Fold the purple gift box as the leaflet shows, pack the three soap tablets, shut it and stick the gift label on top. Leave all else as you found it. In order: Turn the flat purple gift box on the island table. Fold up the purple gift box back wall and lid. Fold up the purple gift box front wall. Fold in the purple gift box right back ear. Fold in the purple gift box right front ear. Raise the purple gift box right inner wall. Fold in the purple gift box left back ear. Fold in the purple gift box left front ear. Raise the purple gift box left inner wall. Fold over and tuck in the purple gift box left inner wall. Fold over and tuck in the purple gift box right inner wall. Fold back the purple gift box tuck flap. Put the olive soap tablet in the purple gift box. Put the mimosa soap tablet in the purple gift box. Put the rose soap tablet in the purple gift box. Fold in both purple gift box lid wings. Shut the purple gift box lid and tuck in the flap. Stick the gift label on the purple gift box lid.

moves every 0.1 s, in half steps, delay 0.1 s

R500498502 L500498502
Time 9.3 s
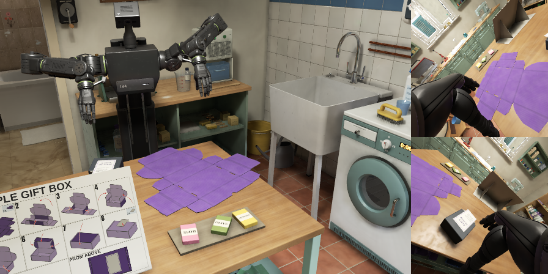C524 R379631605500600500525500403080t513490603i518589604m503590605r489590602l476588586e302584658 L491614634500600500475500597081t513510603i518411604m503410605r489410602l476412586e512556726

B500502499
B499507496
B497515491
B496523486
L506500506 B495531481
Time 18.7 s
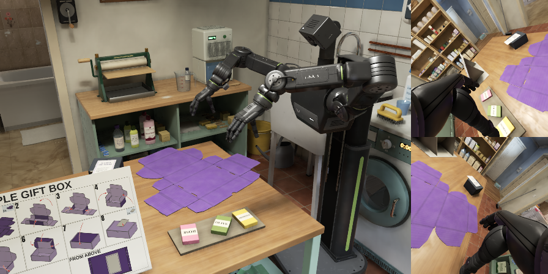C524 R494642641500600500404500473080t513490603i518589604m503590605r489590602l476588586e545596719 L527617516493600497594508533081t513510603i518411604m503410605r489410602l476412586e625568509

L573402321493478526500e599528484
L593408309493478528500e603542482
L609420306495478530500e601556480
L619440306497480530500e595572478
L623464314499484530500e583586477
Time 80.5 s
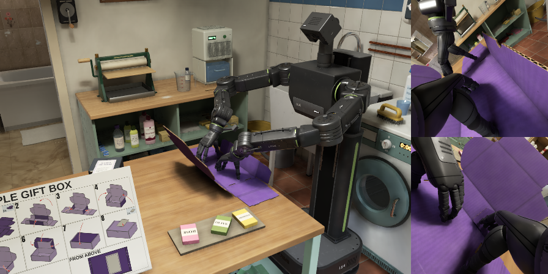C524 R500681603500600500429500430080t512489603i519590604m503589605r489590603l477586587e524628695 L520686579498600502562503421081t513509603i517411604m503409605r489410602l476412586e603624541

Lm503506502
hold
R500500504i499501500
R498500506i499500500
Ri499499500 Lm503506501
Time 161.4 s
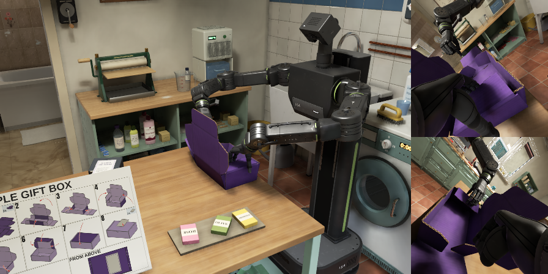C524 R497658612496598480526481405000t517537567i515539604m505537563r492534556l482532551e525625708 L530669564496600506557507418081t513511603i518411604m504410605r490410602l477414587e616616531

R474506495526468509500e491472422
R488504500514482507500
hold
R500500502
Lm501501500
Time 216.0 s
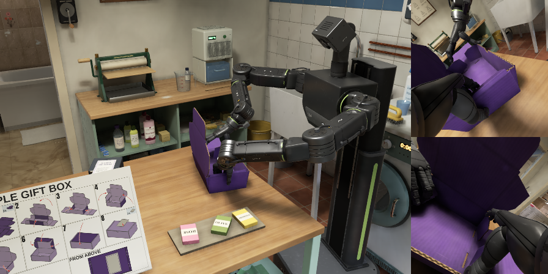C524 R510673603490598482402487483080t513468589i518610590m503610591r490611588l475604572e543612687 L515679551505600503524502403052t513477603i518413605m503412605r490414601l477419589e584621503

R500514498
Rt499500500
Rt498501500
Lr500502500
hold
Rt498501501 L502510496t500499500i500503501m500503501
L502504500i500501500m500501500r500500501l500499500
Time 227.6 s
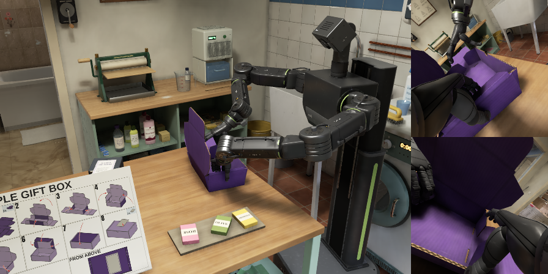C524 R508671606489598482402486483080t513469589i518610590m503610591r489611588l474605569e545611691 L514677556505600504524502403050t513482604i517420606m503419605r490420602l477420590e582621506

Li500508501
Lm500506501
R498500498 Lt500495499m500506501
Li500508500m500507501
Li500509500
R500500498 Lt500494499
hold
Lm500507501
Lt500493499
Li499509501
Lt500492499m500508501
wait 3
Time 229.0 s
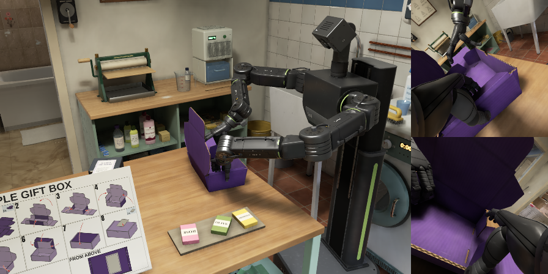C524 R508672606489598482402486483080t513469589i518610590m503610591r489611588l474605569e545611691 L514677556505600504524502403049t513482604i517421605m503420605r490420602l477420590e582621506

Lt500491498
Li500509502
Lm501509501
R496498498500494498500 Li500510502
R486498495502484494500
R478498495502476490500 Lt499491498
R478504495502478490500 Lt499490498i499511500
R484510497500482492500e500492498 Lm500510500
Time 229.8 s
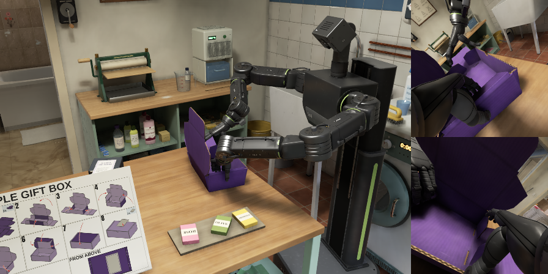C524 R506671606493598482403489477080t513469589i518610590m503610591r489611588l474605569e545611691 L514677556505600504524502403049t513482604i518421606m503420605r490420602l477420590e582621506

R492514498
R496512498
hold
Lt500489498
R498506500t499500501
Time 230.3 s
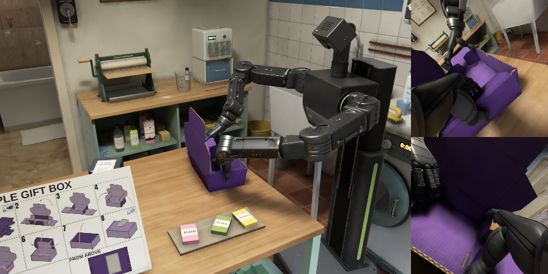C524 R505673606498598482405493470080t514468588i518610590m503610591r489611588l474605569e545610691 L514677556505600504524502403049t512482604i517422606m503420605r490420602l477420590e582621506

Rt498500501
Lt500488497m501510500
Rt497501500
Rt497501500
Lt500483496i500516500m501516500r500505500l500504502
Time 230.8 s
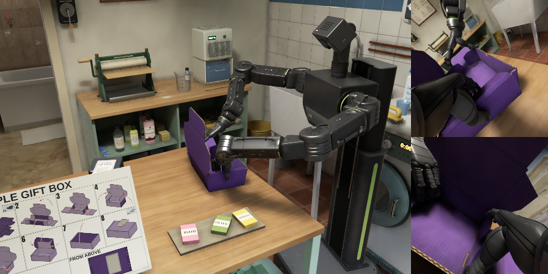C524 R505673606499598482405493470080t514468589i518610590m503610591r489611588l474605569e545610691 L514677556505600504524502403049t512482604i517422606m503420605r490420602l477420590e582621506

Rt497501501 L502512498t500487497i500511501m501511500r500499500l500499500
L502506500t500501500i500504502m501505501r500493500l500494497
L502504500t499516502i500498501m501498502r500488500l499490495
Rt497501501 L502502500t499523500i500497500m501496502r500490500l500493497
Lt500524498i500496499m501494501r500495500l499495497
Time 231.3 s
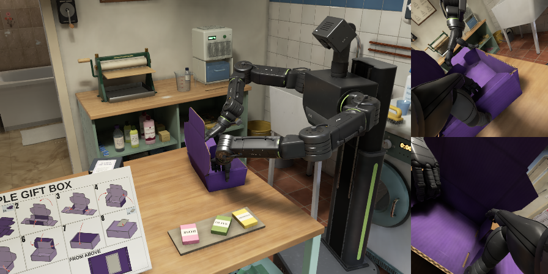C524 R505673605499598482405493470080t513468588i518610590m503610591r489611588l474605569e545610691 L514677556506600503524502403059t512491605i517420606m504419606r490413602l477416588e582621506

L502500500t501515498i500496499m500495500e496490504
L502496500i500495499m500495500
Rt498501501 L502492500i500496499m500496500
L502488500m500497499
L502486500i501500500
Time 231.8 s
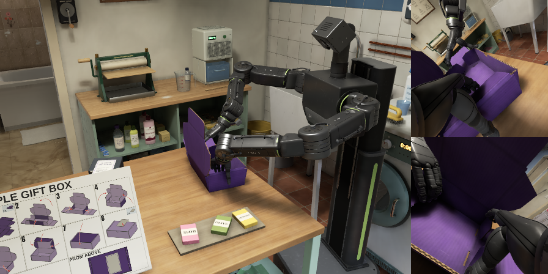C524 R504673605499598482405493470080t512469589i518610590m503610591r489611588l474605569e545610691 L514677556506600502524500403081t513510603i517412605m504411607r490410602l476412585e582619506

L502482500i500502500
L502480500m499501499
L502484500i500503501
Li500503501
Rt499501501 Li500505501
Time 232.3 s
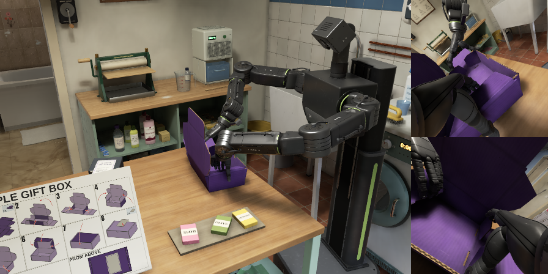C524 R504673606498598482405493470080t512469589i518610590m503610591r489611588l474605569e545610691 L514673556506600501524500403081t513510603i518414605m503410605r490410602l476412585e582617506

Li500505501
Li500505501
Li500505502
Li500506502
hold
L502502498
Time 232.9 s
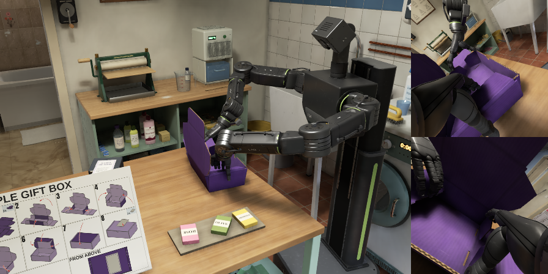C524 R504673606499598482405493470080t512469589i518610590m503610591r489611588l474605569e545610691 L514673556507600502524500403081t513510603i518417606m503411605r490410602l476412585e582617506

Rt499501500 Li500503500
hold
Li500502500
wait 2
Rt499504505i500496504m500496504r500495504l501497504 Li499503501
Rt500510509i500490508m500490508r500490508l502492509
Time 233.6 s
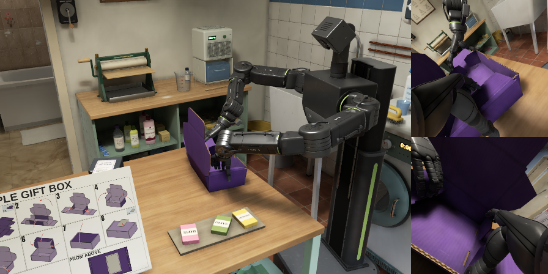C524 R504673606498598482405493470080t513469588i518610590m503610591r489611588l474605569e545610691 L514673556507600502524500403081t513510603i518418606m503411605r490410602l476412585e582618506

Rt500512510i500488509m500489509r500488509l502491510
Rt500507506i500500499m500502498r500496503l501497503 L502500500
Rt500502500i500503497m500505495
Rt499500499
Rt499505502i500497502m500497501r501497502l500498501 Li500502500
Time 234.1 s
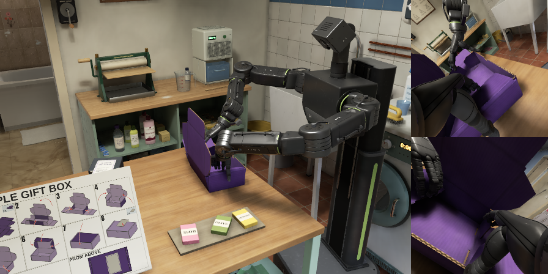C524 R504673606498598482405493470080t514474594i518603595m504605595r489602595l476598578e545610691 L514673556507600502524500403081t513510603i517418606m503411605r490410602l476412585e582618506

R502500500 Li500501500
hold
hold
Li501501500
Rt499503501i500499500m500499501r500499501
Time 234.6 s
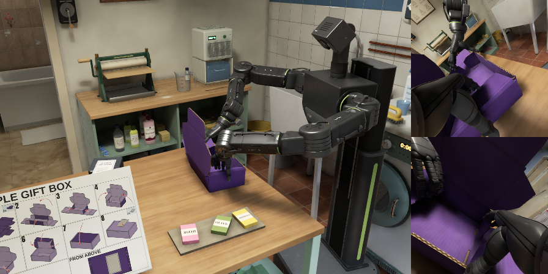C524 R504673605498598482405493470080t513477596i518601597m504603596r489600597l477594582e545610691 L514673556507600502524500403081t513510603i517418606m503411605r490410602l476412585e582617505

R500500500t499503502i500497502m499498502r500497502l499500500
Rt500503502
Rt500504502i500497502m499497502
Rt500506503i500497502m500497502r501497501l499500500 Li500502501
Rt500507503i500496502m500496502
Rt500508503i500496502r500497502
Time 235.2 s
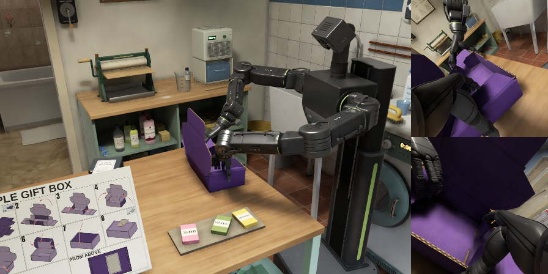C524 R504674605498598482405492470080t513482599i517596599m504600598r489597598l476591583e545610691 L514673556507600501524500403081t513510603i517418606m503411605r490410602l476412585e582617505

Rt500509504i500496502m499496502r500497502l500499500
Rt500509503i500496502r500497502 Li500501500
R502498500l500501499 Li500500499
R502494500t498501501i500502499m500501500r501502499l499505496 Li500499499
R502490500t500488496i500512493m500509495r501510494l499509493 Li501498499
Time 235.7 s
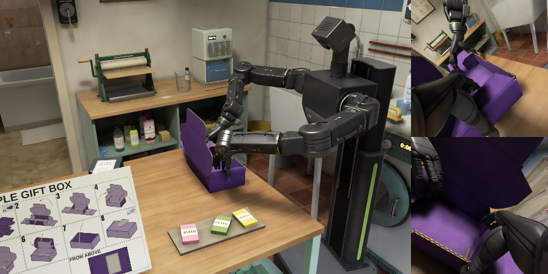C524 R504674606498598482405492470080t512492602i517591602m503595601r489594601l477588585e545610691 L514673556507600502524500403081t513510603i517419606m503411605r490410602l476412585e582617505

R502486500t501479489i500518489m500514492r500513491l497516486
R502484500t500481487i500515489m500513491r500514489l498513487 Li501500500
R502484500502502500500t499489491 Li500501501
R500486498502506502500t500495495i500503497l499505494 Li500502501
R496492490502518502500t501498497l499503496 Li500503501
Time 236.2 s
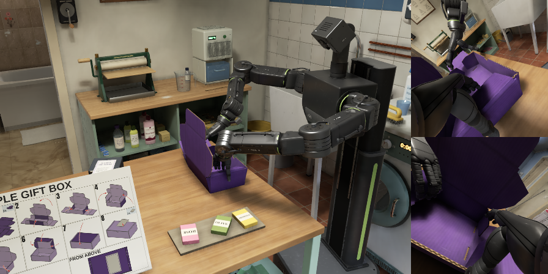C524 R504671606498598482405492470080t512470591i517609590m504610591r489609589l475602574e545609692 L514673556507600501524500403081t513510603i518418606m503411605r490410602l476412585e582617505

R491498480502530504500t501499499
R491506478502532504500
R493512482502526504500 Li500502500
R498516490
R500514496
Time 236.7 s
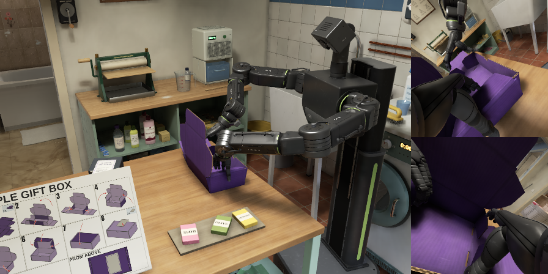C524 R502671603493599484402491485080t512469589i518610589m504611591r489611588l474605570e543610685 L514673556507600502524500403081t513510603i518419606m503411605r490410602l476412585e582617505

R502512500t499500500 Li499502501
Li499501500
hold
Rt501501500
Li500501501
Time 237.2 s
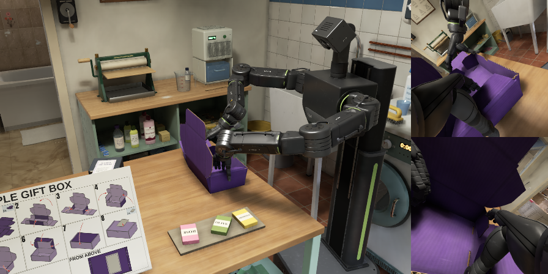C524 R502673602493599485401491488080t512468589i518610589m504611591r489611588l474605570e542611684 L514673556506600501524500403081t513510603i517420606m503411605r490410602l476412585e582618506

Rt500501500 Li501501501
R500504500500500502500t500501500
R496500500500496500500e498494494 Li501501500
R494498498500492498500t500501501 Li500500499
R492496498500490496500t501501501 Li500499499
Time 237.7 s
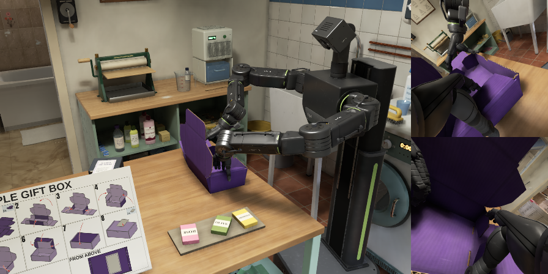C524 R502673602494599485401492487080t513469588i517610589m504611590r489611588l474605570e542610684 L514673556507600502524500403081t513510603i517420607m503411605r490410602l476412585e582617506

R494498500500490496500t501501501 Li500498499
R496500502m500499501
Li501500500
Li500501501
R502504500t499500501m500498501 Li500502501
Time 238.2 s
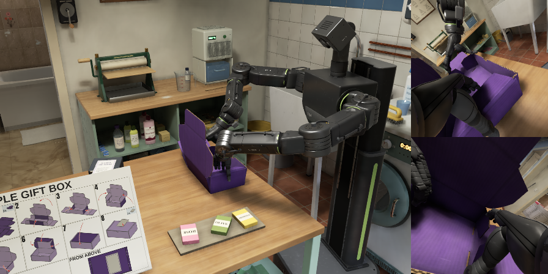C524 R501672602496599485402494482080t514469589i517610589m503612590r489611588l474605570e542609684 L514673556507600501524500403081t513510603i517418605m503411605r490410602l476412585e582617506

Li500503501
Rm500498502
R502502500
Ri500499502m500497503r500498502l500499501 Li500501500
Ri500493506m500491507r500492506l502495506
Rt499502502i500492507r500494505l501496505
Rt499505504i500499500m500498501r500497502
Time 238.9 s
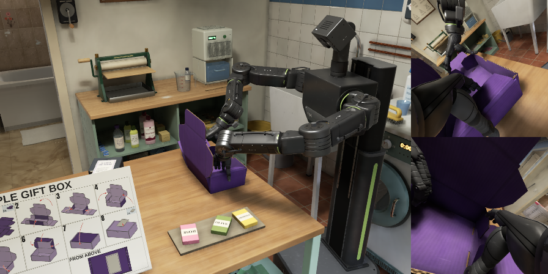C524 R501672602496599485402493482080t513469589i517608592m503611591r489608590l475604571e542609685 L514673556507600502524500403081t513510603i517419606m503411605r490410602l476412585e582617506

Rt500507505i500500499m500497501r500498501l501498502
Rt500507505i500500499r500497502l501498502
Rl501498502
hold
hold
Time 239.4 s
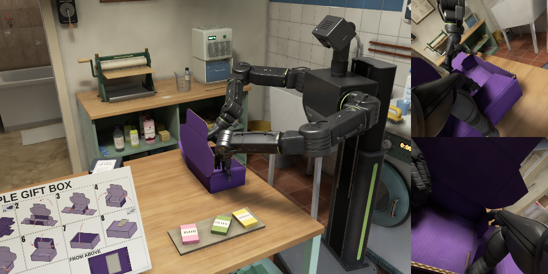C524 R501672602496599485402493482080t513474593i517604594m503609592r490602594l476599576e542609685 L514673556507600502524500403081t513510603i517420606m503411605r490410602l476412585e582617506

Rt499504502
hold
hold
hold
R500506500502500496500
hold
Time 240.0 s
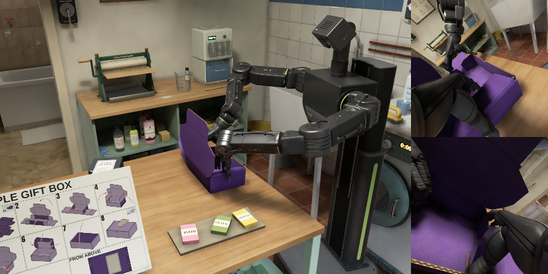C524 R501672602496599485402493482080t513475594i517604594m503609592r490602595l476599577e542609684 L514673556506600502524500403081t513510603i517420606m503411605r490410602l476412585e582617506

R500508500502498494500
R500510500500498494500
R500510500500498492500
hold
R500512500502498490500m500496503
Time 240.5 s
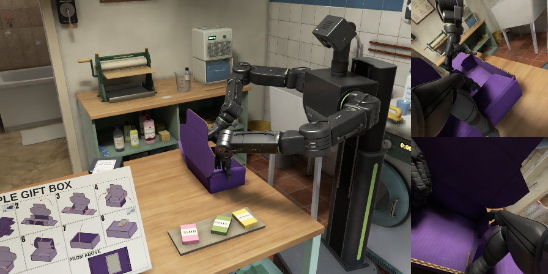C524 R501672602498599485402495482080t513476594i517604594m503610591r490602595l476599577e542609684 L514673556506600501524500403081t513510603i517420606m503411605r490410602l476412585e582617506

R500512500502498490500
R500512500502498488500 Li501500500
R502510500t500501501
hold
Rt500502501i500499501
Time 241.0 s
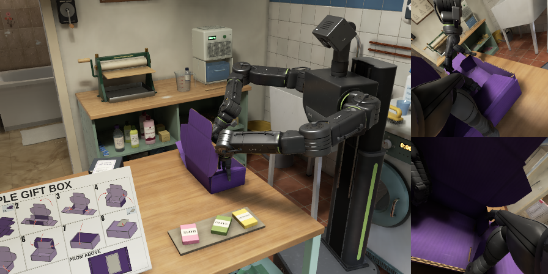C524 R501672602501599486402498481080t512478596i517604594m503610591r490602595l476599577e542609684 L514673556506600501524500403081t513510603i518420606m503411605r490410602l476412585e582617506

Rt500502501m500495504
Rt500503502i500498501 Li499500500
Rt500499500i500501500m500496504
Rt500499500i500501500
Rt501500500i500500501m500495504r500499501l500499501
Rt500503501i500498501
Rt500504502i500497501m500494505r500498501l500499502
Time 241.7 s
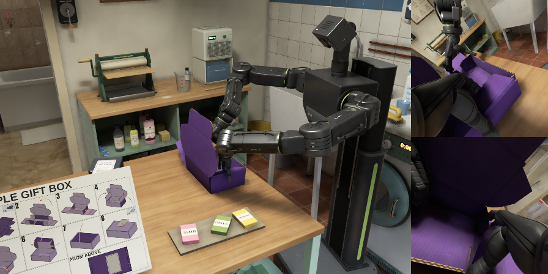C524 R501672602501599486402498481080t513478597i517604595m503610591r490602595l476598577e542609684 L514673556506600501524500403081t513510603i517420606m503411605r490410602l476412585e582617506

Rt500502501i500499500
R504512500502500490500
R504512502
R506512502502498490500
R506512502502498490500t500502501i500499501
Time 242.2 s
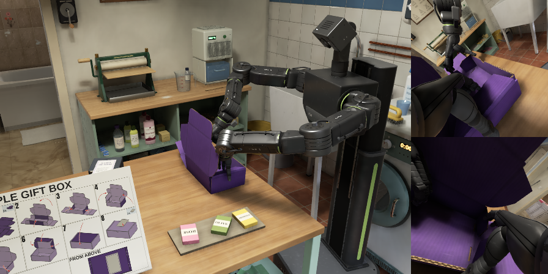C524 R501672602501599486402499482080t513480597i517602596m504609592r490600596l477596580e542609684 L514673556506600501524500403081t513510603i517420606m503411605r490410602l476412585e582617506

R506510502502498490500t500503501m500494504 Li501500500
R506510502t500504502i500498502m500494505r500500501l500501499
R506510502502498490500t500505502i500497501m499493505r500499501
R506510502t500505503i500496502l499500500
R506510502t500506503i500496502m499492506r500498501 Li500501500
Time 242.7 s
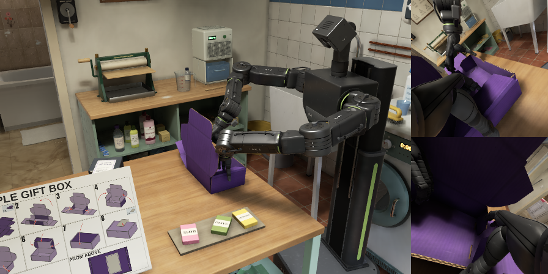C524 R502672602503599487402500481080t513484599i517599597m504608593r490599597l477595580e542608684 L514673556506600501524500403081t513510603i518420606m503411605r490410602l476412585e582617506

Rt500506502
R504510502500500492500t500507502i500497501m499490506
Rt500508502i500497501m499488506r500499501l501500500 Li499501501
Rt500508502i500496501 Li499502501
Rt500508502i500497502m499488506r500499501 Li499500500
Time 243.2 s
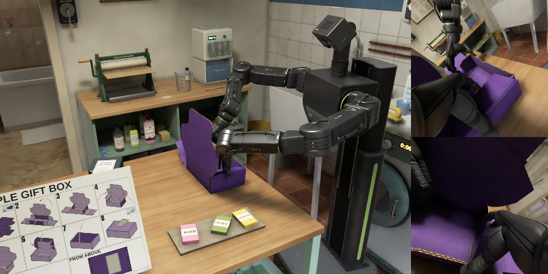C524 R502672603504599486402501481080t513491602i517594599m505608594r490598598l476594581e542608684 L514673556506600501524500403081t513510603i518420606m503411605r490410602l476412585e582617506

Rt500509502i500497501r500499501l499499500
Rt500509502i500497502m499490505r500498501l499499501 Li500498499
Rt500511502i500495502m499490505r500498501l499498501 Li500497499
R500510500t500512502i500495502m499490505r500498501
Rt500512501i500494502m499492504r500497501l500497502 Li501499500
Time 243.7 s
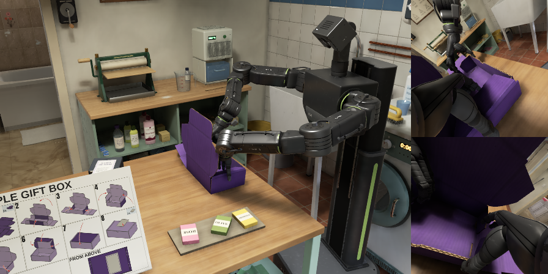C524 R503673603505599487402503481078t513501604i517588602m504596599r490595599l476592582e542609684 L514673556506600501524500403081t513511603i517418606m503411605r490410602l476412585e582617506

Rt500482497i501505500m500498504 Li501502500
Rt500477495 Li501503501
L504500500500498500500m500506500r500505500l500503502
Rt500495498 L506500500502490500500i501500500
Li500499500m500506500
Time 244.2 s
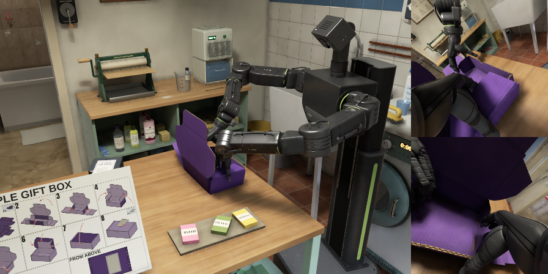C524 R503674603507599487402504481080t513484601i518592603m504593604r490593600l476590584e542609684 L514673556506600502524500403081t513511603i517417606m503412605r490411602l476413586e582617505

Rt500503501 L506500500502492500500m500506500r500504500
Lm500506500r500504500l500501501
Rt500501500 L504500500500498500500m500506500r500504500
Lm500506500r500504500l501502501
Lm500505500r500504500l501504502
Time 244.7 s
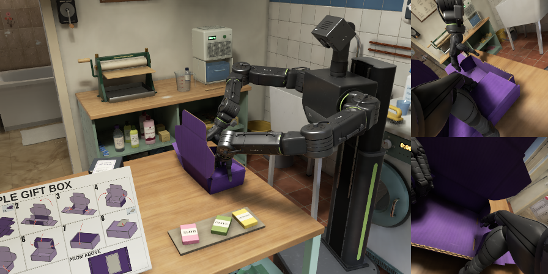C524 R503674603507599487402504481080t513486602i518592603m504593604r490593600l476590584e542609684 L514673556507600503529501404080t513511603i517415605m503422605r490418602l476416588e583617504

Lm500505500r500504500l500504502
Lm500505500r500504500l500504502
R504498502 L504498502500498500500m500505500r500504500l500504502
R506498502 L504498502500494500500m500505500r500504500l500504502
L506498502500488500500m500505500r500504500l500504501
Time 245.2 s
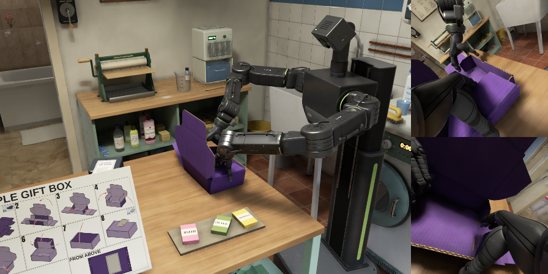C524 R503674603507599487402504481080t513487602i518592603m504593604r490593600l476590584e542609684 L514674556507600503529501404076t513511603i517415605m503430605r490425602l477422590e583617504

L508500502500484500500m500505500r500504500l500505501
L508500500500482500500t500490503i500505501m500501500r500502500l500499500
L508502500500482500500t501469504i500514502m500504499l499498500
L506504500500484500500t502451500i500523501m500508498l499499500
L504506500498488500500t503451498i500525501m501512497l499503501
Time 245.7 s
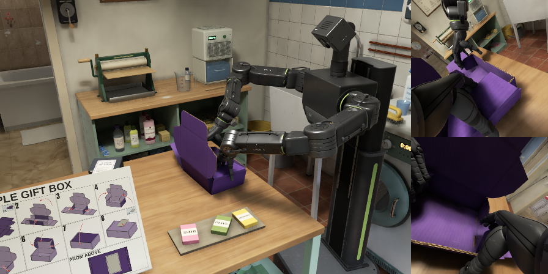C524 R503674603507599487402504481080t513487602i518592603m504593604r490593600l476590584e542609684 L515673556506600503538501408070t512508604i517419606m503433605r490429602l478424591e585616502

L502510500m501514496r500508499l498506502
L502512500r500508499l498505502
L502516498t505459497m500513497l497506502
L502520498r500501500
L500524498
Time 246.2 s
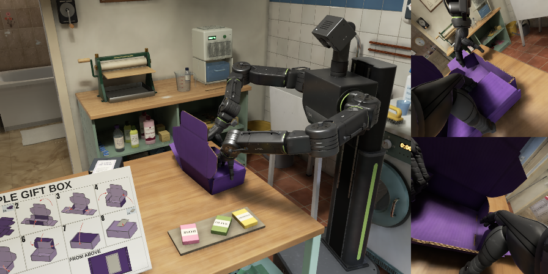C524 R503674603507599487402504481080t513487602i518592603m504593604r490593600l476590584e542609684 L515674556506600503543500410061t512501605i518420606m504434604r490431602l478423591e586615501

L500528496
L500530496t503457496m500511498r500503500l499504501
L500534494
L500538492
L500542492
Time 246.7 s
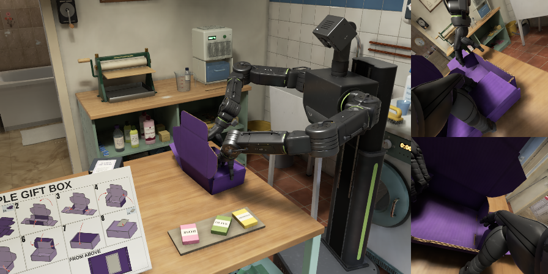C524 R504673603507599487402504481080t513487602i518592603m504593604r490593600l476590584e542609684 L515674556506600502542500409061t513500605i518419606m503433604r490430602l479423591e585616502

L500542488
L503542486
L503540484i499526501r500506500l498507502
L502528488
Rr499500501 L504516492500498500500
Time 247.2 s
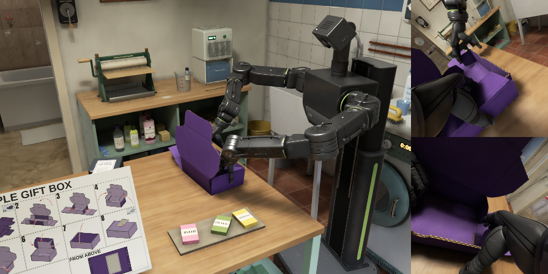C524 R503674603507599487402504480080t513487602i518592603m504593604r490593600l476590584e542609684 L515679555506600503543500410051t515489606i518418606m503432604r490429602l478422590e585618502

L506516494
L504518492
Rr498497501 L506518492
L506518490
Rr498496501 L506516490
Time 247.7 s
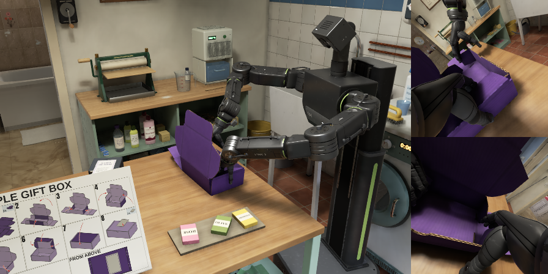C524 R503674603507599487402504480080t513487602i518592603m504593604r490595600l476590584e542609684 L515679555506600502543499410051t514488606i517419606m503432604r489429602l478422590e586618502

L506516488
L506516488
L509516486
hold
Rr499498501 L506514488
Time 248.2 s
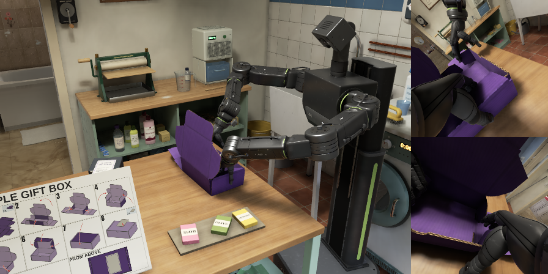C524 R503674603507599487402504480080t513487602i518592603m504593604r489593600l476590584e542609684 L515679554507600502543499410050t514488606i517419606m503432605r489429602l478422590e586618501

hold
hold
Rr499498501
hold
hold
R500472498t500505502i500494502m500493501r500494502l500496503
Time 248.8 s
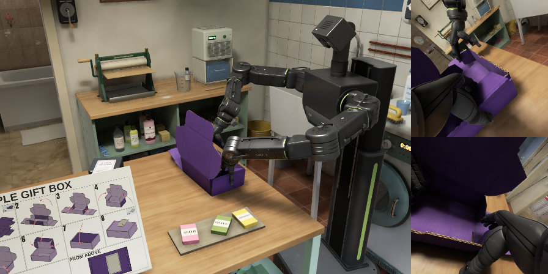C524 R503674603507599487402504480080t513487602i518592603m504593604r489593601l476590584e542609684 L516679554507600502543499410050t514488606i517419606m503432605r489429602l478422590e586618501

R502444498t500510503i500489503m500488501r500489501l501492505
R504420494502496502500t500510502i500489502m500488501r500488501l501492505
R509414486502490504500t500508501i500492501m500489500r500489500l501493504
R519424469502476512500t500503500i500491500m500488500r500488500l500491504e502462492 L502514496
R532436447501462518500t500506500i500488500m500488500r500488500l500490503e500464488
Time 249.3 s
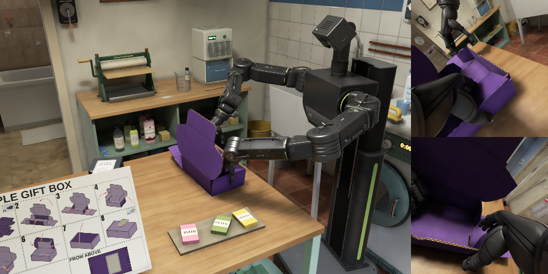C524 R504662602506599488403503478067t513498604i518579605m504577605r490578602l477580590e543604685 L516679553506600503543500410049t514487606i517419606m503432605r489429602l478422590e587619501

R545450428503446528500t500511500i500489500m500488500r500488500l500488501
R553460412503436532500t500512500i500489500m500495500r500495500l500489500
R560474400499436534500t500512500i500495500m500495500r500495500l500497499
R564486390493442530500t500505500m500499500r500496500l500497500
R569504378483458523500t500510499i500494499m500495499e478530433
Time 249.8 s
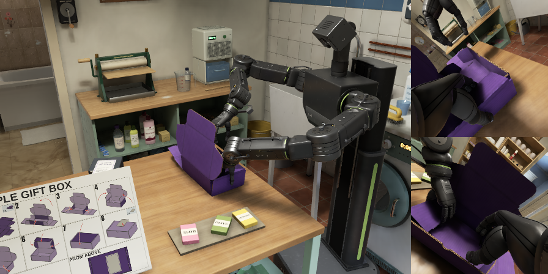C524 R512653587491599488418486444039t513512605i518564605m504564605r490565602l477566592e542599681 L516679553506600503543500410049t514487606i517419606m503432605r489429602l478422590e587619501

R571520369473472517500t500501500i500498500m500498500l500498500e477546421
R569532364466482511500t500504500i500497500e477566413 Le500502500
R565534372466486507500t501518496i499491498m500495499
R550526402472490505500t500501500i500501500m499500500
R532518439
